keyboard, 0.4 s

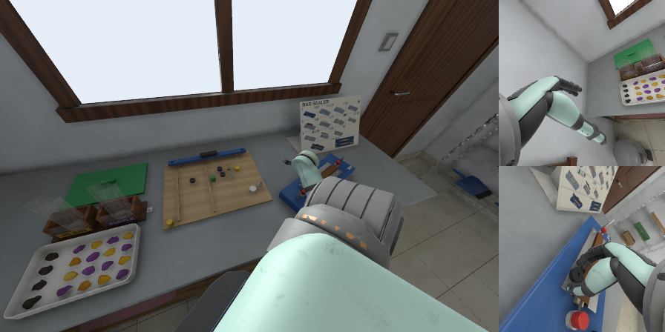R 280 576 476, -1 100 0, 80 0 60, 38, tips 12 14 104, 20 65 105, 6 65 105. L -492 105 -113, 0 100 0, 79 0 -62, 81, tips 13 10 103, 18 -89 104, 3 -90 105. Base. Head -52 44. Camera 1449, 3 72 70, 100 -4 0

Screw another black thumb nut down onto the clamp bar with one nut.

R> a3 r14 w1 q1
